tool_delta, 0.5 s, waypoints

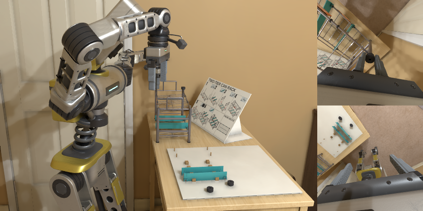R 2 266 1075, 0 100 0, -31 0 -95, 110. L -9 526 2006, 0 100 -1, -55 1 84, 26. Base. Camera 742, 0 31 95, 100 -1 0

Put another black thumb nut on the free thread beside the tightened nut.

R500498500500500500500 L493500504500500498474 B500500500
